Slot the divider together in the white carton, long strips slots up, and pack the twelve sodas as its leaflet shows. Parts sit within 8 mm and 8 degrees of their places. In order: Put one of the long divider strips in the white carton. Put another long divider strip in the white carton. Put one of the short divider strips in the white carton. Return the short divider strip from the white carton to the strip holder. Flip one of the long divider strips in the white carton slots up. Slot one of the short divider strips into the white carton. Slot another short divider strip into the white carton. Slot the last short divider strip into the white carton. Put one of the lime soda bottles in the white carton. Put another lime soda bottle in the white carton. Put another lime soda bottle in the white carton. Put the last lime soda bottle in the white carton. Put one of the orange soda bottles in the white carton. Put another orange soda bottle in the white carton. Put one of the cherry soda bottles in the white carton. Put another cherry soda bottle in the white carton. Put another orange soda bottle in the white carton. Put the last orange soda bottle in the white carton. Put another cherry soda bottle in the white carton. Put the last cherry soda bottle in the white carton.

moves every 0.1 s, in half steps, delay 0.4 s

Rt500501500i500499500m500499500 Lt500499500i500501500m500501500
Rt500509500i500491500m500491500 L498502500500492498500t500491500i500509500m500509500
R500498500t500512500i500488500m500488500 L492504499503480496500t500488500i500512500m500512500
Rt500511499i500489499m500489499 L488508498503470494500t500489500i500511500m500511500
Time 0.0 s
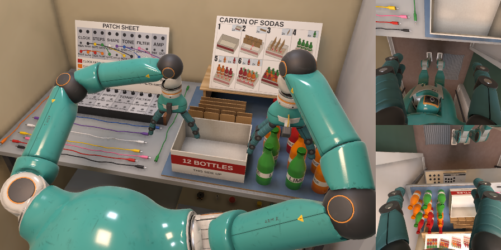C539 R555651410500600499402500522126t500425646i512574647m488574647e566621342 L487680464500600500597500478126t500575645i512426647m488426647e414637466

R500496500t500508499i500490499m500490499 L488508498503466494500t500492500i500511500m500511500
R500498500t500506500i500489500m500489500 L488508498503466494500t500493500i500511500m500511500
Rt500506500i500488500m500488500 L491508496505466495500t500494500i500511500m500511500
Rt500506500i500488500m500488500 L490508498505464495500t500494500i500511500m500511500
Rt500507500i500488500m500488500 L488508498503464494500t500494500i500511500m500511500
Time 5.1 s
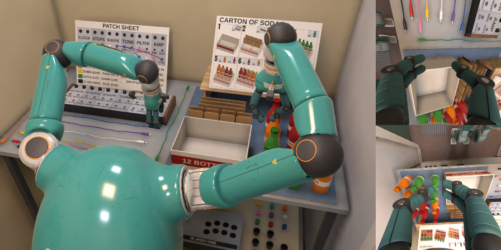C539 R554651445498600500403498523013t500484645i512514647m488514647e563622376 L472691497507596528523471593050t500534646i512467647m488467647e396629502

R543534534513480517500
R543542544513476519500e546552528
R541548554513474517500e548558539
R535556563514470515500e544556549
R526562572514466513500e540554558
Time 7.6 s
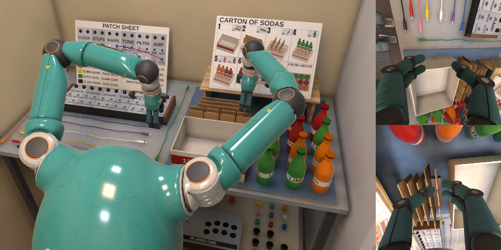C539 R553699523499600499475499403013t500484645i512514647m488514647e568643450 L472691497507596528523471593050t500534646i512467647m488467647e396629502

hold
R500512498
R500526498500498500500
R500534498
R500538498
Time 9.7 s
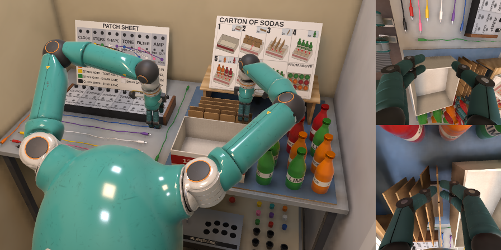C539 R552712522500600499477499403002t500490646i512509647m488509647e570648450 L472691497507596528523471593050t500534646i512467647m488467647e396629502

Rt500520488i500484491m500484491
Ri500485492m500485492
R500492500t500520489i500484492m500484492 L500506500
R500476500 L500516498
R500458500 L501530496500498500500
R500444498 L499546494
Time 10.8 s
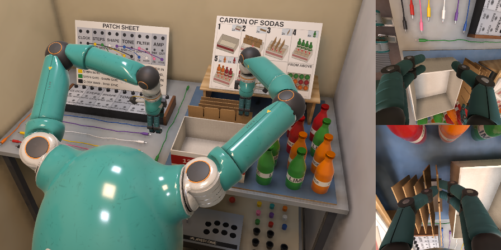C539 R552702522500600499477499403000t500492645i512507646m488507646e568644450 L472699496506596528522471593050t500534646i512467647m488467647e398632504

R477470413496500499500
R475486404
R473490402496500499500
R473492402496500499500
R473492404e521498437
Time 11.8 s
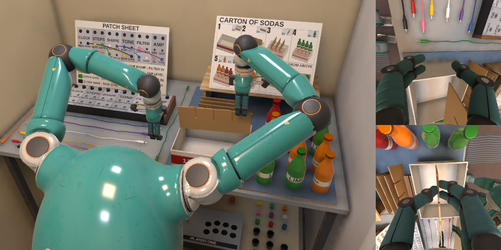C539 R542679484503600495478496403000t500492645i512507646m488507646e578636422 L472703496507596528522471593050t500534646i512467647m488467647e399633504

R500500500
hold
R502504498500502502500
R504512499499504504500
R502518498
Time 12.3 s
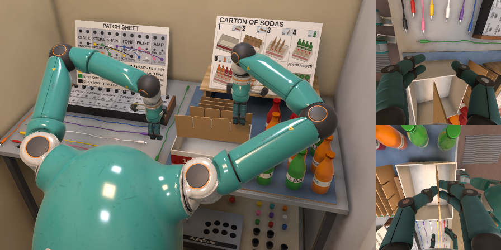C539 R541682479503600494478494403000t500492645i512507646m488507646e579637421 L472703496507596528522471593050t500534646i512467647m488467647e399633504

R500518500500500502500
R498512502
R496506501
R496506501
R498510500500500502500
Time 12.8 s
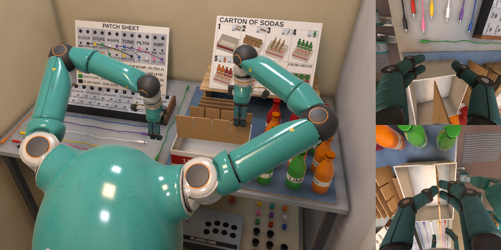C539 R541685479501600493476493403000t500492645i512507646m488507646e580638420 L472703496507596528522471593050t500534646i512467647m488467647e399633504

R502512498501500504500
R506514499501500504500
R504520499501500504500
R502524500
R502534500 L509500497
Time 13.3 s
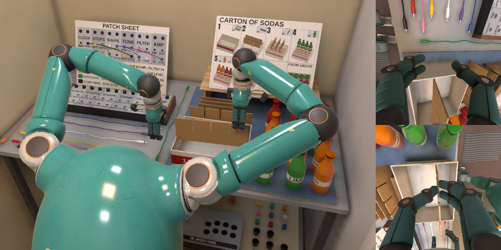C539 R541687479499600493477493403000t500492645i512507646m488507646e580639419 L472703496507596528522471593050t500534646i512467647m488467647e399633504

R502548500 L525500496
R500556498502500500500 L550498491
R499554496504500499500 L576498485500502500500
R499550492509502497500 L584502485
R500550490513502498500 L576512485502502498500e573502480
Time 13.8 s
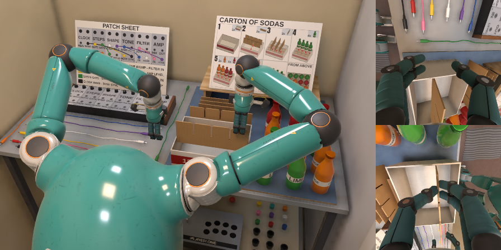C539 R541695479497600494477493403000t500492645i512507646m488507646e581642418 L474703495507596528522471593050t500534646i512467647m488467647e401633504

R499542492511500498500 L553524489e551508487
R497530493507500497500 L527536497
R498520498504500499500 L509540504
R500514500 L503536509
R500510500 L503530507
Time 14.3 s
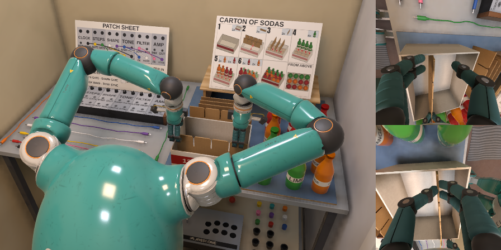C539 R541709477498600501476500403000t500492645i512507646m488507646e583646414 L493704492507596529523470593050t500534646i512467647m488467647e420635500

R500506498 L503526507
L501520506
hold
hold
hold
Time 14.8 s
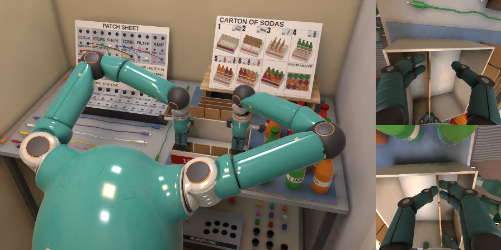C539 R541713477499600503476503403000t500493645i512507646m488507646e584647414 L496714493507595529523470593050t500534646i512467647m488467647e423640502

R500500500
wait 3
Rt500512494i500490496m500490496
Rt500502499i500498499m500498499
Rt500499500i500501500m500501500
Rt500498500i500502500m500502500
Rt500497500i500503500m500503500
Rt500495500i500505500m500505500
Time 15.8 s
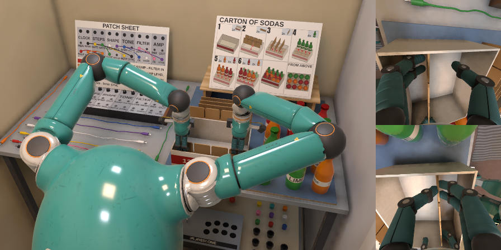C539 R541713477499600503476503403001t500490645i512509647m488509647e584647414 L496715494507595529523470593050t500534646i512467647m488467647e423641502

Rt500495500i500505500m500505500
hold
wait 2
R500494500
R500482500
R503472509
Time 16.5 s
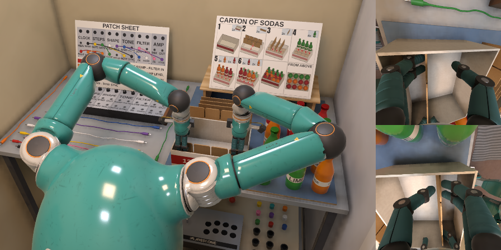C539 R541713477499600503476503403012t500485645i512514647m488514647e584647414 L496715494507595529523470593050t500534646i512467647m488467647e423641502

R508470534498500500500
R515478562
R520488581498498500500
R522496591498498500500
R522498593498500500500e475494573
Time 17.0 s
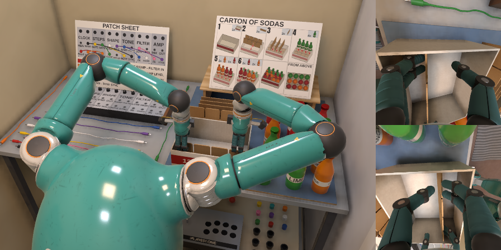C539 R542708482499600503476502403012t500485645i512514647m488514647e583646416 L496715493507595529523470593050t500534646i512467647m488467647e423641502

R524498594498500500500
R524496594
R522498591
R523498589500500498500
R520498579498498498500
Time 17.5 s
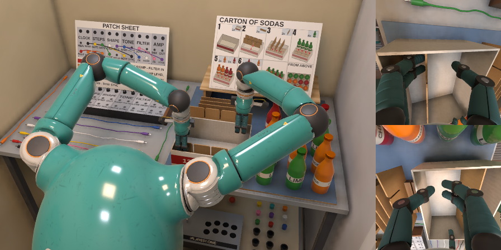C539 R548707507499600500477499403012t500485645i512514647m488514647e577645435 L496715494507595529523470593050t500534646i512467647m488467647e423641502

R516498560
R510500536
R505500515 L500500500
hold
hold
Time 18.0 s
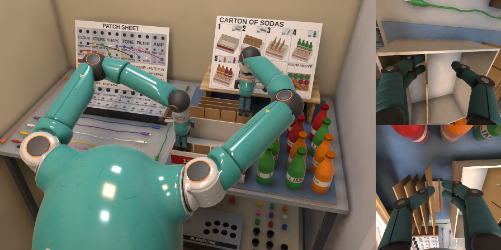C539 R553706526499600498478498402012t500485645i512514647m488514647e566648454 L495716494507595529523470593050t500534646i512467647m488467647e423641502

R500508500
R502516502
R502520502500502500500
R500518500
R500518498
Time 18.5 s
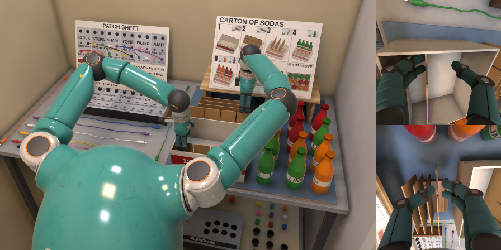C539 R554707528500600499478499402012t500485645i512514647m488514647e565648455 L495715494507595529523470593050t500534646i512467647m488467647e423641502

R500514498
R500508500
hold
hold
hold
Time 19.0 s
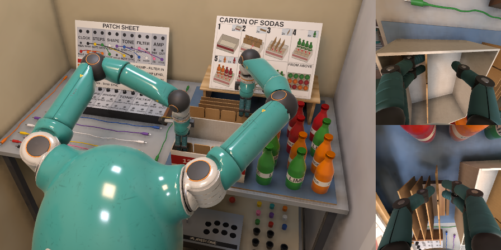C539 R554712528500600499477499403012t500485645i512514647m488514647e566650455 L495716494507595529523470593050t500534646i512467647m488467647e423641502

Rt500504500i500495500m500495500
hold
Rt500504500i500495500m500495500
Rt500504500i500495500m500495500
Rt500504500i500495500m500495500
Rt500504500i500495500m500495500
Rt500504498i500497498m500497498
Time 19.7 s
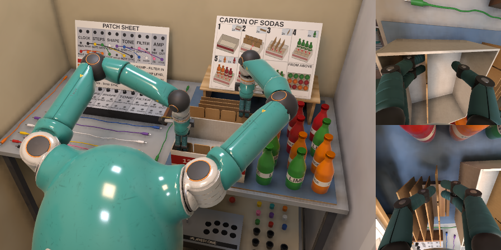C539 R554712528500600499477499403005t500488645i512510647m488510647e566651455 L495716494507595529523470593050t500534646i512467647m488467647e423641502

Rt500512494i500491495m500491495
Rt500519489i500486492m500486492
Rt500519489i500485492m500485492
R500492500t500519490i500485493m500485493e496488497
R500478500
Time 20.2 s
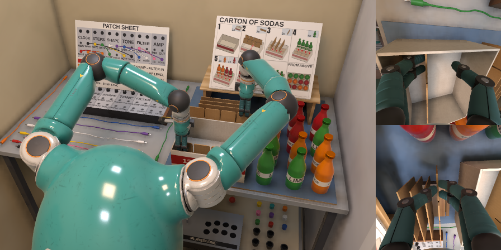C539 R554712528500600499477499403000t500490646i512507647m488507647e566651455 L495716494507595529523470593050t500534646i512467647m488467647e423641502

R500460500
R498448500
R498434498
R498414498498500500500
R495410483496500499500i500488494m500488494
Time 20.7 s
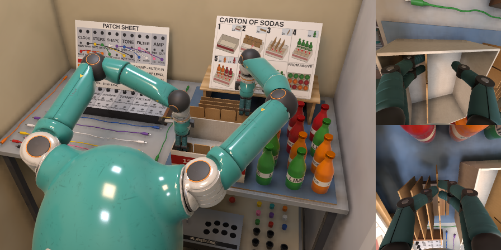C539 R554709528500600499477499403000t500492644i512506646m488506646e565648455 L496716494507595529523470593050t500534646i512467647m488467647e423641502

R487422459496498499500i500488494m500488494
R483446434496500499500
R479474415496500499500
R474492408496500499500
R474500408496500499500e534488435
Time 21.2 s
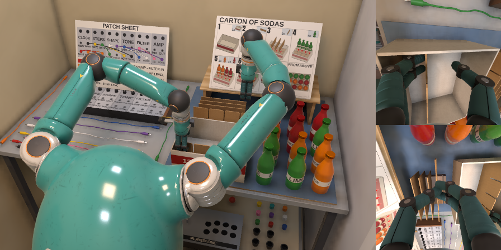C539 R553688526500600498477498403000t500498642i512502645m488502645e563639453 L495716494507595529523470593050t500534646i512467647m488467647e423641502

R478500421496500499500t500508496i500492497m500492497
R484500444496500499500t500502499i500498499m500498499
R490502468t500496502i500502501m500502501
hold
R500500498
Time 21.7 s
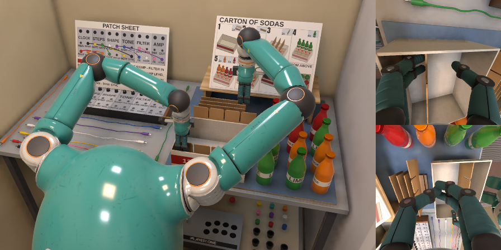C539 R547682502502600495478496403000t500498642i512502645m488502645e573636435 L496715494507595529523470593050t500534646i512467647m488467647e423641502

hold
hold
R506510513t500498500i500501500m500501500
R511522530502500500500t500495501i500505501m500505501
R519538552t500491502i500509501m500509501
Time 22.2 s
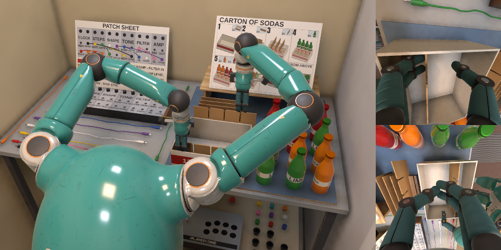C539 R545682496502600493478494403000t500495644i512504646m488504646e574636433 L495716494507595529523470593050t500534646i512467647m488467647e423641502

R526550568504500501500t500492502i500509501m500509501
R531556577
R531556579504500503500
R531556579506500503500
R530552572t500499500
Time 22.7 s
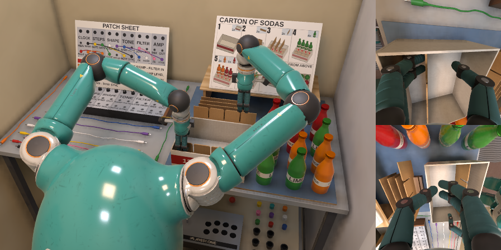C539 R550691509501600495477496403009t500486645i512512647m488512647e572639439 L495716494507595529523470593050t500534646i512467647m488467647e423641502

R522540557504500499500e476520540
R513526539e481510525
R507512519
R503504505502500500500
hold
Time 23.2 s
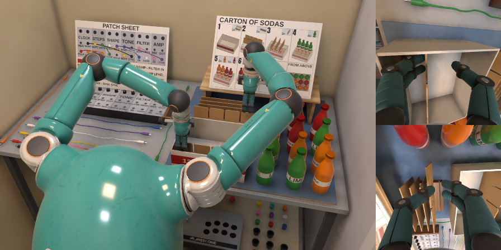C539 R557705527500600498477498403012t500485646i512514647m488514647e566647453 L496716494507595529523470593050t500534646i512467647m488467647e423641502

hold
R502510500
R502518498500500498500
R503522496
R501520494
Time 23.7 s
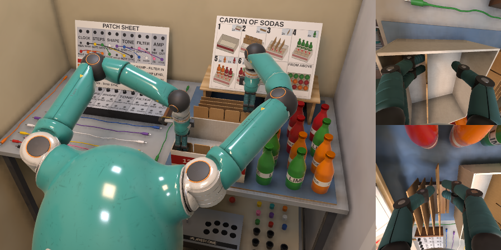C539 R557705529499600499478499403012t500484646i512514647m488514647e565648455 L496715494507595529523470593050t500534646i512467647m488467647e423641502

R499516494
R499512494
R499508496
hold
hold
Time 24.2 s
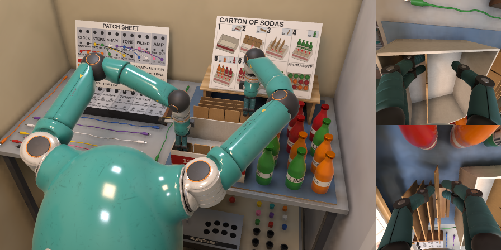C539 R558711528500600499477499403012t500484646i512514647m488514647e567649454 L496716494507595529523470593050t500534646i512467647m488467647e423641502

Rt500505500i500495500m500495500
Rt500506500i500494500m500494500
Rt500506500i500494500m500494500
Rt500506500i500494500m500494500
R500498500t500502499i500498499m500498499
